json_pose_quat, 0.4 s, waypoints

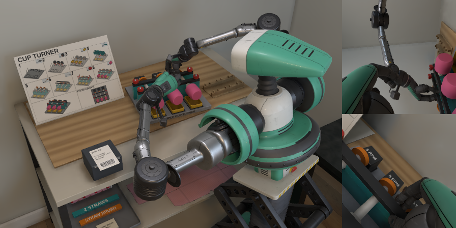R 627 -85 105, 2 -2 -100, 100 -9 2, 12, tips 20 38 122, 23 67 127, 5 62 127, -10 43 56, -22 42 51. L 450 126 235, 77 -45 -45, 32 89 -33, 73, tips 15 -3 124, 24 -90 126, 6 -90 125, -10 -40 66, -22 -39 59. Base. Camera -503 976 1064, 58 -54 -61, -68 -73 -1
{"right": {"position": [0.627, -0.085, 0.105], "rotation": [0.013, 0.738, 0.675, 0.001], "gripper": 0.012, "thumb": [0.020, 0.038, 0.122], "index": [0.023, 0.067, 0.127], "middle": [0.005, 0.062, 0.127], "ring": [-0.010, 0.043, 0.056], "little": [-0.022, 0.042, 0.051]}, "left": {"position": [0.450, 0.126, 0.235], "rotation": [0.472, 0.062, 0.849, -0.231], "gripper": 0.073, "thumb": [0.015, -0.003, 0.124], "index": [0.024, -0.090, 0.126], "middle": [0.006, -0.090, 0.125], "ring": [-0.010, -0.040, 0.066], "little": [-0.022, -0.039, 0.059]}, "base": [0.000, 0.000, 0.000]}

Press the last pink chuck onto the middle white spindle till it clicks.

{"right": {"position": [0.625, -0.080, 0.106], "rotation": [0.010, 0.735, 0.678, 0.002], "gripper": 0.000, "thumb": [0.022, 0.082, 0.091], "index": [0.018, 0.033, 0.112], "middle": [0.005, 0.036, 0.112], "ring": [-0.011, 0.043, 0.056], "little": [-0.021, 0.041, 0.052]}, "left": {"position": [0.449, 0.128, 0.235], "rotation": [0.468, 0.060, 0.851, -0.232], "index": [0.024, -0.091, 0.126]}}
